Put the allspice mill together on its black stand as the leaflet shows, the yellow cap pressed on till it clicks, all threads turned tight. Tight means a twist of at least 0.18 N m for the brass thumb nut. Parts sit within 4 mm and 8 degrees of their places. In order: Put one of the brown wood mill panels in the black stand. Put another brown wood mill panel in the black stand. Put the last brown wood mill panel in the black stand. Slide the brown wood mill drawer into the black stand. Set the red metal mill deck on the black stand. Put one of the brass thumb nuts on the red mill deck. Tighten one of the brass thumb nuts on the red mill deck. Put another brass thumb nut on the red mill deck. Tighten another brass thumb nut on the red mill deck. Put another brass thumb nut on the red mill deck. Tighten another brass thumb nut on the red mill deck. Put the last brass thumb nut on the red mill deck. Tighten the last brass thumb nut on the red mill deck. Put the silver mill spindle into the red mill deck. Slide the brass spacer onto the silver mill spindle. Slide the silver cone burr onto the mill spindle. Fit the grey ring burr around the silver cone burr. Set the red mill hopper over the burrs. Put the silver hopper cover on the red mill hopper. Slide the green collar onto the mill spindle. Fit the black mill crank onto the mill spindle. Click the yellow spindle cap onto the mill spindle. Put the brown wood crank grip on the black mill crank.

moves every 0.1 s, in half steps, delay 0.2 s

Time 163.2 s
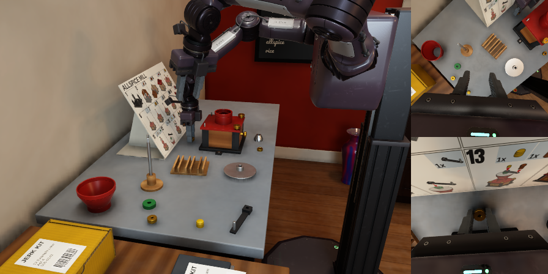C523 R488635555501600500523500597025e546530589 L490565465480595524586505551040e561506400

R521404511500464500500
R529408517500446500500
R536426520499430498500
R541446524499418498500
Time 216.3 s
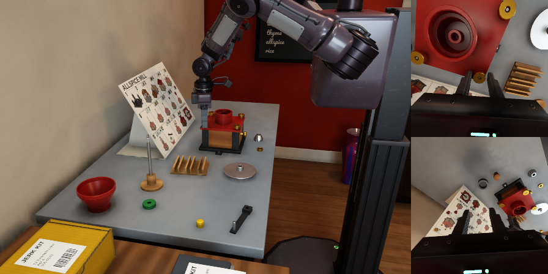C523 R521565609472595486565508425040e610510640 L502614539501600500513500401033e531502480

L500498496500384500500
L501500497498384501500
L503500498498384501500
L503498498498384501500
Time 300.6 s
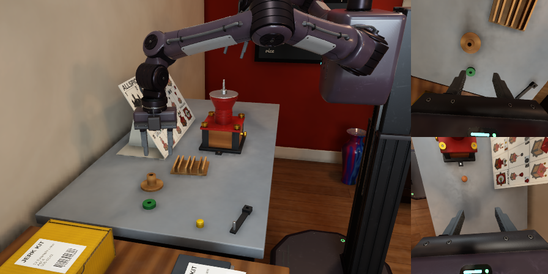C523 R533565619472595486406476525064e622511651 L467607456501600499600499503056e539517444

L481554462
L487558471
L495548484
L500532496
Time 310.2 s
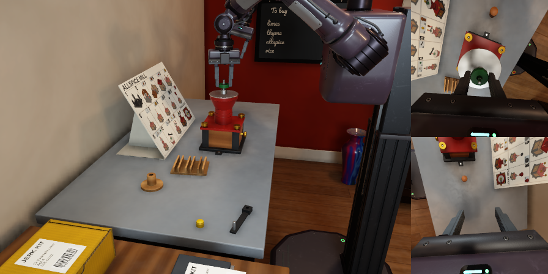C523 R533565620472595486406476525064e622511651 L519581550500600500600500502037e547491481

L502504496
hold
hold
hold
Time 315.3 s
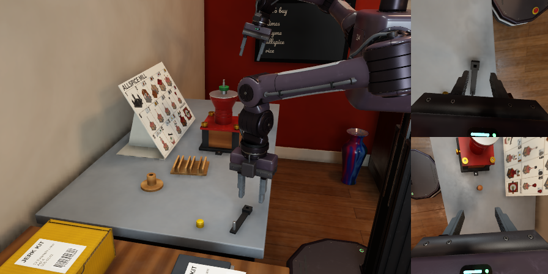C523 R548565603472595487406476525064e637511634 L531625436500600500589500455044e581528391

hold
hold
hold
hold
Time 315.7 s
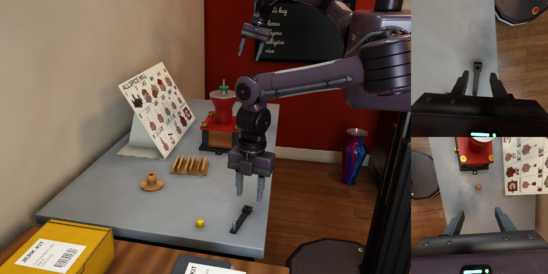C523 R548564604472595487406476525064e637511635 L531625437500600500589500455044e582529391

hold
L497514507500502500500
L497530511500504500500e479510511
L498540508e480520510
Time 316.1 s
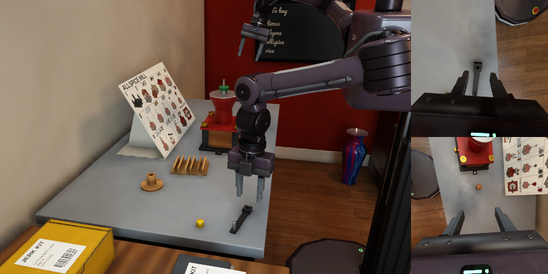C523 R547565604472595486406476525064e636511635 L530626437500600500589500454044e581529392

L499542503e485522507
L500534500
L503524501
L502512499
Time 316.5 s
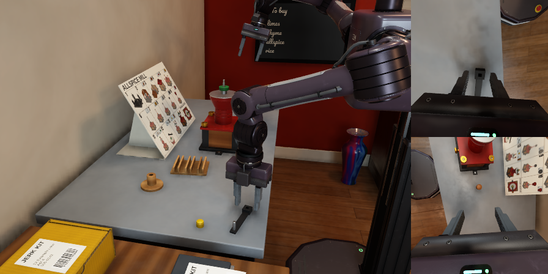C523 R547565604472595487406476525064e637511635 L530634438500600500588500453044e578532393

hold
hold
L503498501500502500460
L503498501500500500460
L503500501500500500460
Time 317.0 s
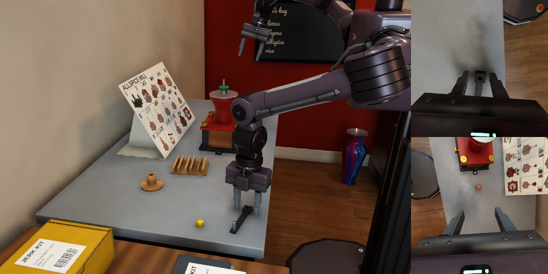C523 R547565604472595486406476525064e637511635 L530637438500600500588500453044e577533393

hold
L502498499
L502498499500500500463
hold
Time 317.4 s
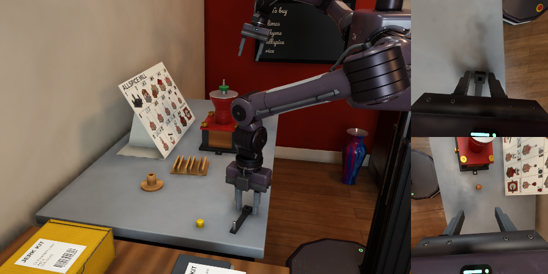C523 R547565604472595486406476525064e637511635 L530637439500600500588500453030e577533393

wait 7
L503498498
hold
hold
hold
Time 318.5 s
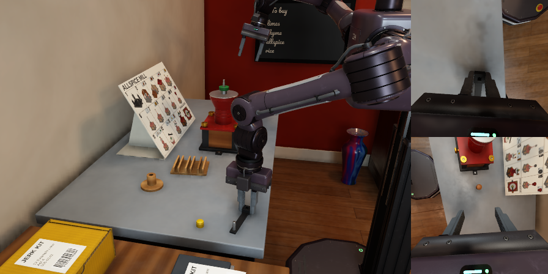C523 R547565604472595486406476525064e637511635 L530637438500600500588500453022e577533393

L501480502500496500500
L501460509500488500500
L496444528501462502500
L494434548501434502500
L494436558500420500500
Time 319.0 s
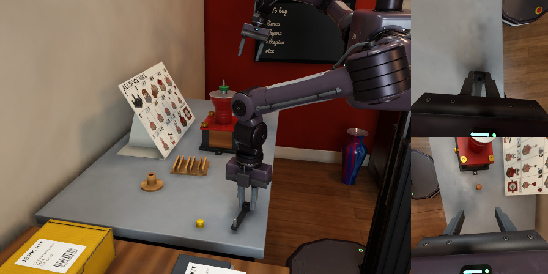C523 R547565604472595487406476525064e637511635 L530633439500600500590500456022e578533393

L493444561499418498500e460478534
L493450561500416500500e461476536
L493450561500416500500e463464539
L495452560500416500500e465452545
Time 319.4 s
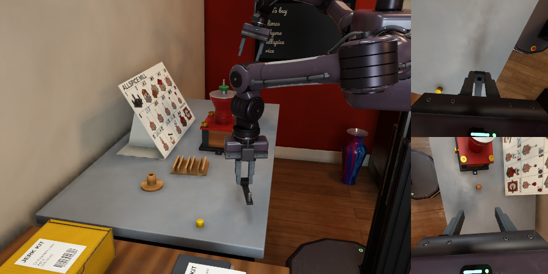C523 R547565604472595487406476525064e637511635 L528620451500600500599500510022e573529397

L494454558500416500500e467452549
L494456558500418500500e469456549
L493460554500422500500e473466545
L495470538501440502500e483472537
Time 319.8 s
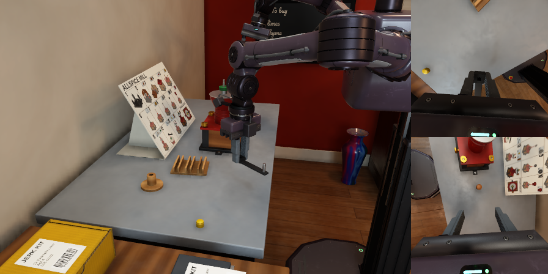C523 R547565604472595487406476525064e637511635 L526608466500600500568500573022e564517408

L499482524501462502500e491474527
L500490512500482500500
L503496501500494500500
hold
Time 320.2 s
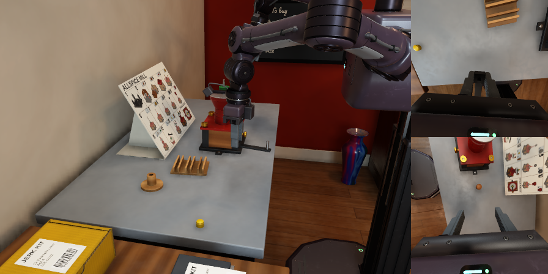C523 R547565604472595486406476525064e637511635 L525603473500600500537500593022e562513413

hold
L502498499
hold
B501497500
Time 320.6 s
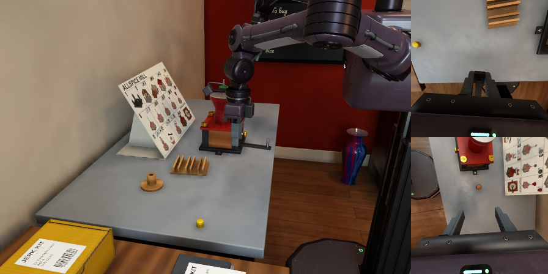C523 R547565604472595486406476525064e637511635 L525603474500600500534500594022e562512413

B503487500
B506472500
B508460500
B510452500
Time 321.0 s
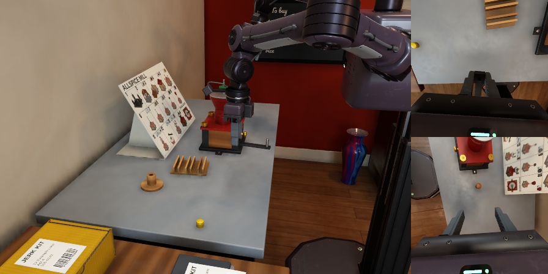C523 R547564607472595487406476525064e637511641 L524603478500600501534499594022e562512419

B511448500
B511450500
B510457500
B508467500
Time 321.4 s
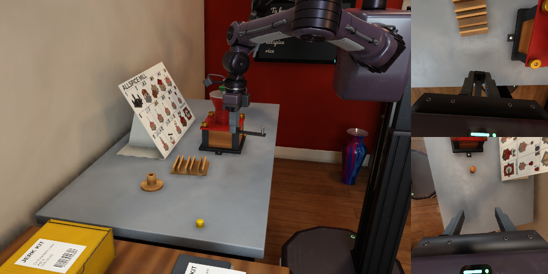C523 R548565630472595486406476526064e637511658 L525602500500600499535501594022e562512436

B505480500
hold
hold
L502482496500498500500 B500500500
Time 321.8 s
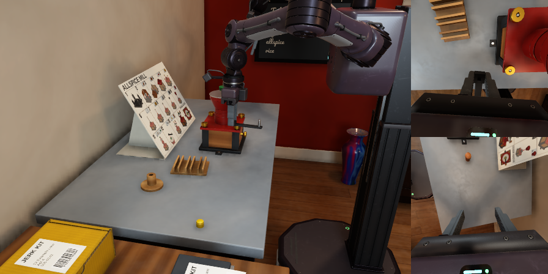C523 R547565643472595486406476526064e636511674 L525602513500600499535501594022e563512451

L501460506500492500500e501472516
L498436527500476500500e504454526
L496422540500456500500e506442536
L496420547500438500500e505436551
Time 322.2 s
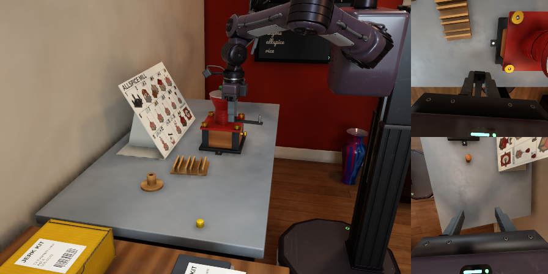C523 R547564641472595487406476525064e637511673 L524597512500600500530500596022e563510452

L495426553500426500500e502444560
L494436558500420500500e499452564
L493444561500418500500e500456566
L493452561500418500500e499466564
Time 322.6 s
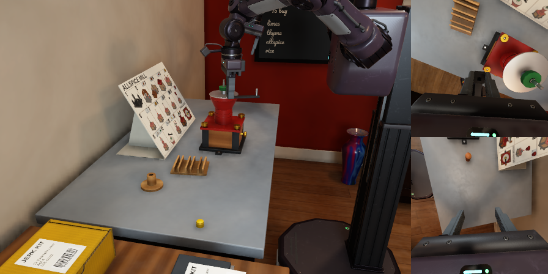C523 R547565642472595486406476525064e637511674 L523579526500600500473500596022e565494465

L495454560501418502500e502470564
L494458558503418501500e504472563
L492464556503420501500e502478564
L494486551500428500500e490498556
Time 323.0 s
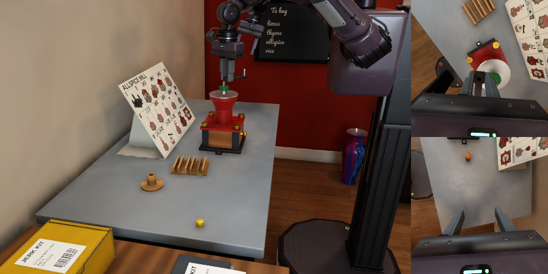C523 R547565643472595486406476525064e637511674 L521570538499600500427500569022e565489476

L496506543500438500500e486508546
L499520524502464499500e492506529
L500524504e495506510
L502516496501498502500
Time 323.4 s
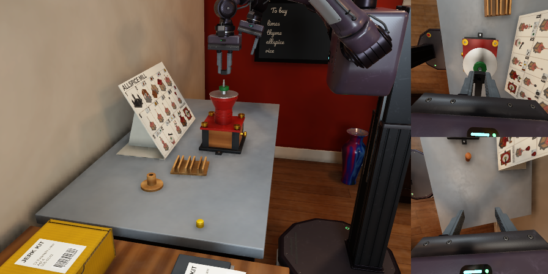C523 R547565643472595486406476525064e637511674 L519568549500600500403500525022e564486487

hold
hold
hold
hold
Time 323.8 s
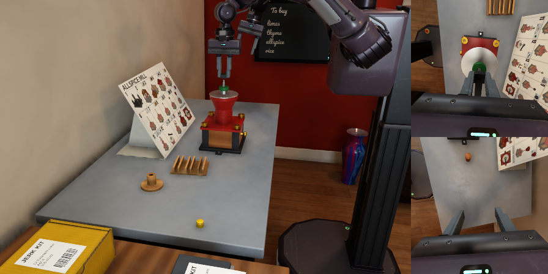C523 R547565642472595486406476525064e637511674 L519571549499600500403499523022e564487488

L501502497502502499500
L501506497502504499500
L501510497
L503510498
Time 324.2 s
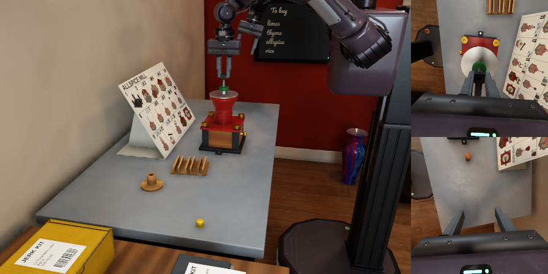C523 R547565643472595486406476525064e637511674 L519572550500600500403500524022e564487488

L503508498
L503508498
L502510496
L501510497
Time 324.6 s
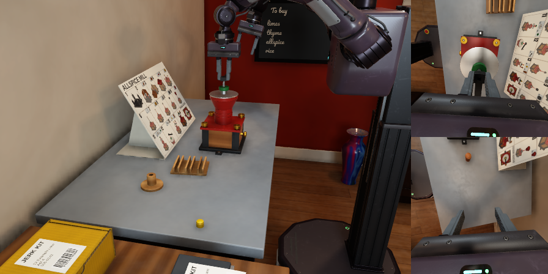C523 R547565643472595486406476525064e637511674 L519574550500600500403500525022e563489488

L501510497
L503508498
L503508498
L502508499
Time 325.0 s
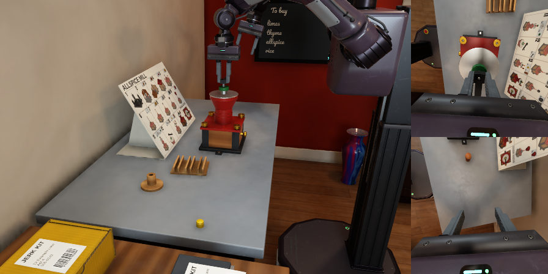C523 R547565643472595486406476525064e637511674 L519577550500600500403500525022e562490487

L501508497
L502508496500500500519
hold
hold
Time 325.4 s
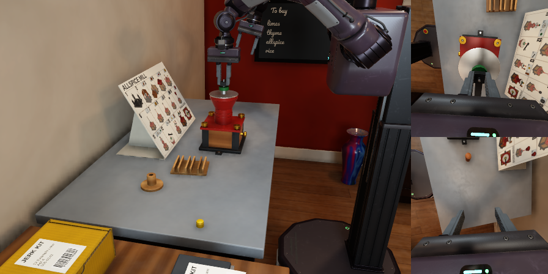C523 R547565643472595486406476525064e637511674 L519578550500600500403500525022e561490487

hold
hold
hold
hold
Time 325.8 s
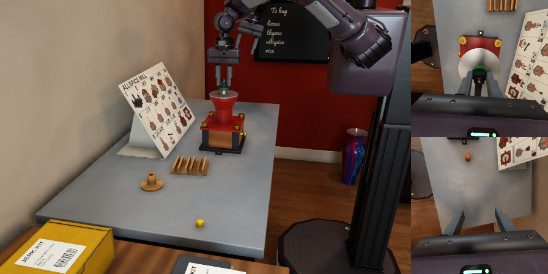C523 R547565643472595486406476525064e637511674 L519579550500600500403500525041e561491487

hold
hold
hold
L501500494
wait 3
L502480499
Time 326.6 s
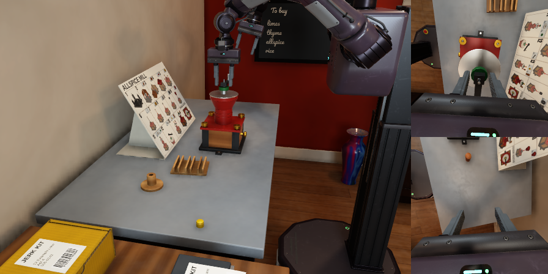C523 R547565643472595486406476525064e637511674 L519579549500600500403500525041e561491487

L502458499
L502432499
L502420492e529466513
L496440460e526472489
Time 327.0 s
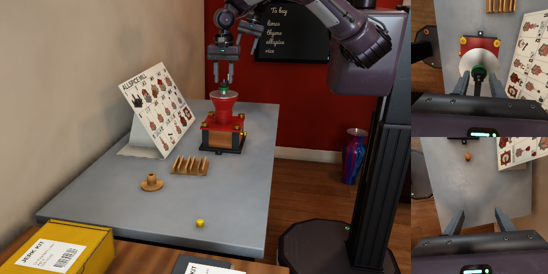C523 R547565643472595486406476525064e637511674 L519575549500600500403500525041e562489487

L490476426e516490462
L484510402e506506442
L482530391e504514434
L482542391e502520435
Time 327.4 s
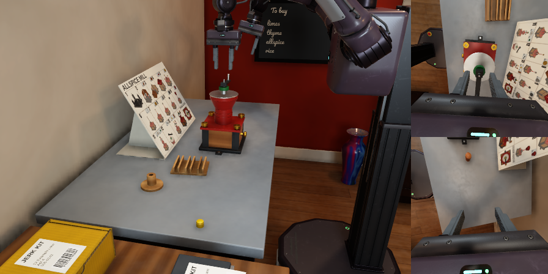C523 R548565643472595486406476525064e637511674 L518563539500600500403500525041e568484479

L483546393e503522440
L484546395e505524443
L484546395500498500500e504530446
L484548395e500542443
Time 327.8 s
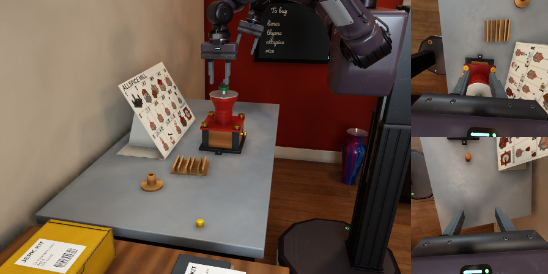C523 R547565642472595486406476525064e637511674 L513573515500600501403500525041e570489464

L483548393e501544448
L483548393e502548450
L484548395e502548454
L484548395e503550458
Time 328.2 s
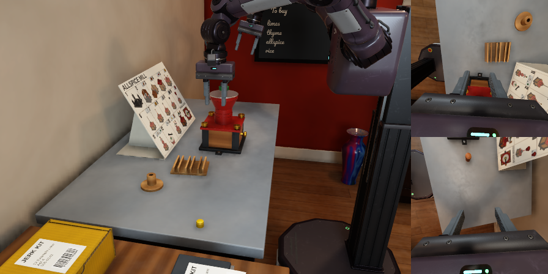C523 R547565642472595486406476525064e637511674 L510582495500600501403500524041e571496454

L484546395e501550464
L485546396e500550469
L484546397e499550475
L483548396e496548482
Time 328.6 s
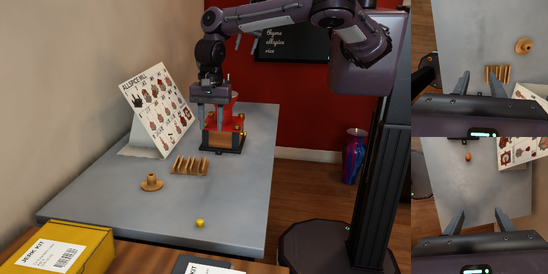C523 R547565642472595486406476525064e637511674 L506593472501600501403500524041e573507443

L484548397e493544488
L485550399e488540496
L484550402e482538504
L487546414498498501500e477540509
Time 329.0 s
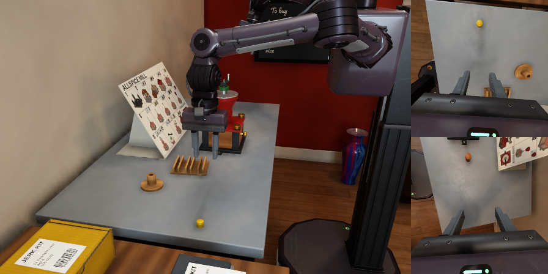C523 R547565642472595487406476525064e637511674 L501605446501600501403500524041e572519438

L490542431e477536512
L492542446e474530519
L493542458e476534517
L496536474
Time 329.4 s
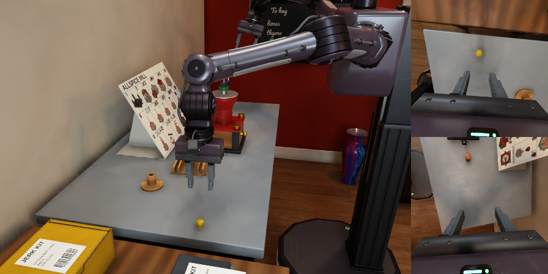C523 R547565642472595487406476525064e637511674 L498615430501600501403501523041e569526439

L500528488
L502514499
hold
hold
